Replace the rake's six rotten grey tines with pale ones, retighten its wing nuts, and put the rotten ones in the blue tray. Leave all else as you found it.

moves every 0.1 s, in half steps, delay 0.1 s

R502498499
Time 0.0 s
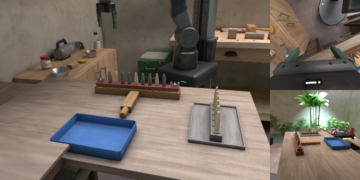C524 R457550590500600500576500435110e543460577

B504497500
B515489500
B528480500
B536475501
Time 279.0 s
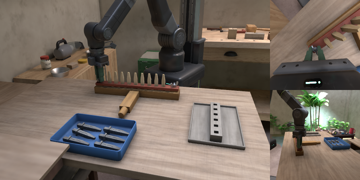C524 R454599507500600500549500413017e508472536

R501500502500618500500
R501500502500618500500
R501500502500618500500
R501500502500618500500
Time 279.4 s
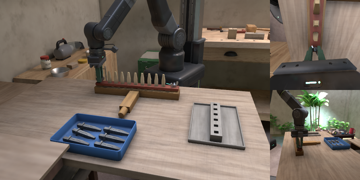C524 R454599507500600500464500407017e508472536

R502500501500618500500
R502500501500616500500
R502500501500616500500
R502500501500618500500
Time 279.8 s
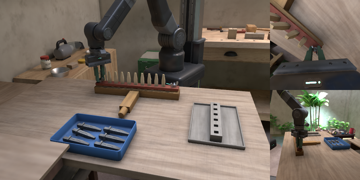C524 R454599508500600500405500467017e508472536

R502500501500616500500
R502500501500604500500
R502500501500584500500
R502500501500550500500
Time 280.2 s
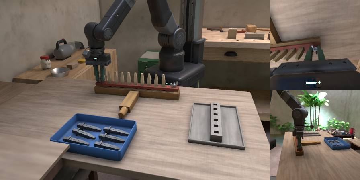C524 R454599508500600500411500546017e508472536

hold
hold
hold
R502498501500500500519
hold
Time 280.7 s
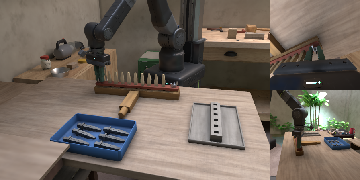C524 R454600508500600500418500558017e508472536

hold
hold
hold
R499500502
hold
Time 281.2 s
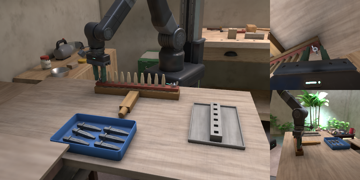C524 R454599507500600500418500558036e508472536

hold
hold
R504480501500482500500
R504464501500460500500
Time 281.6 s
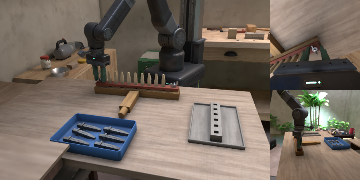C524 R454598507500600500416500554036e509471537

R502464501499432502500
R499476502500408500500
R500488500500394500500
R502496501500392500500
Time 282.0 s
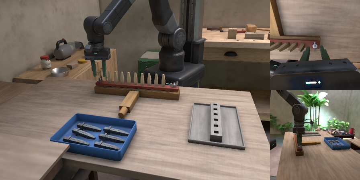C524 R454593507500600500400500494036e512469539

R504500501500392500500
R501500502500392500500
R501498502500392500500
R501498502500392500500
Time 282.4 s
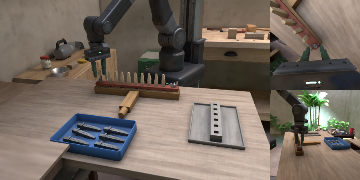C524 R454593508500600500436500424036e512469539

R502498501500392500500
R502500501500392500500
R502500501500392500500
R501498502500392500500
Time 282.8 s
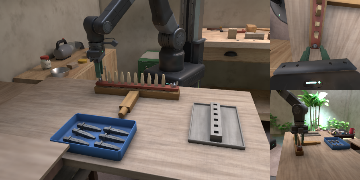C524 R454593507500600500511500401036e512469539

R501498502499392502500
R502498501499392502500
R502498501502392501500
R502500501502394501500
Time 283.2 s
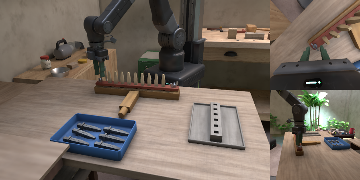C524 R454593507500600500579500439036e512469539

R502508501500394500500
R501516502500396500500
R501528502500418500500
R502534501500446500500
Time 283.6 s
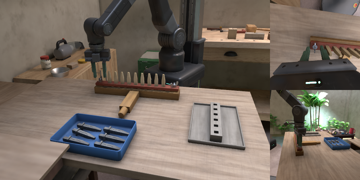C524 R454596508500600500600500507036e510470538

R502524501500474500500
hold
hold
hold
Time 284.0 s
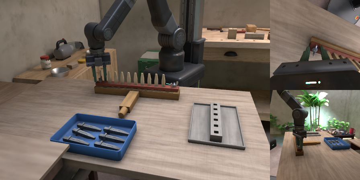C524 R454600508500600500598500518036e508472536

R500498500500500500464
hold
hold
hold
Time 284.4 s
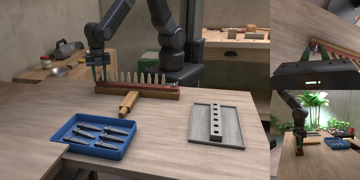C524 R454600507500600500598500518027e508472536

hold
hold
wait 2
R501500502499532502500
R501500502499568502500
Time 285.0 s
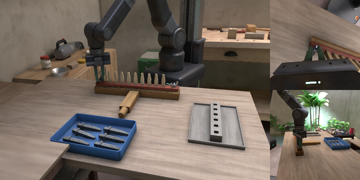C524 R454600507500600500599500516017e508472536

R501500502500592500500
R501500502500604500500
R501500502500610500500
R501500502500612500500
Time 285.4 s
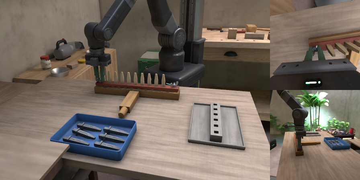C524 R454600507500600500585500448017e508472536

R501500502500614500500
R501500502500614500500
R501500502500612500500
R501500502500612500500
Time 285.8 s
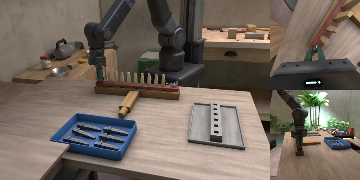C524 R454600507500600500518500402017e508472536

R501500502500612500500
R501500502500612500500
R501500502500612500500
R501500502500614500500
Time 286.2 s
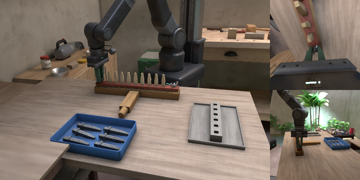C524 R454600507500600500439500421017e508472536

R501500502500614500500
R501500502499612502500
R501500502499612502500
R501500502500610500500
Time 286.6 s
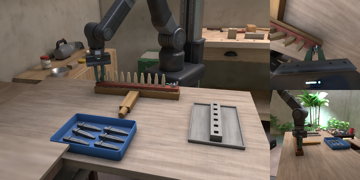C524 R454600507500600500400500492017e508472536

R501500502500598500500
R501500502500580500500
R501500502500548500500
hold
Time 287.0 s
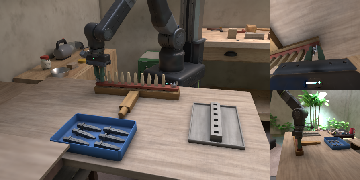C524 R454600507500600500417500555017e508472536

hold
hold
R501500502500500500519
hold
hold
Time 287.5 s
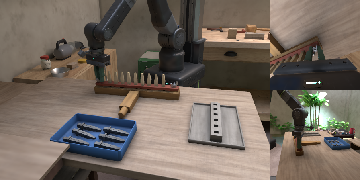C524 R454600507500600500419500558019e508472536

hold
R502498501
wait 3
R502480501500482500500
R502462501500460500500
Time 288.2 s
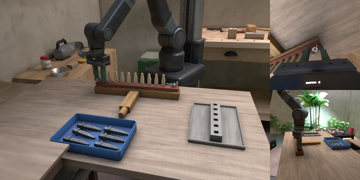C524 R454600508500600500418500557036e509471537

R502462501499428502500
R500476500500400500500
R500488500500388500500
R501496502500384500500
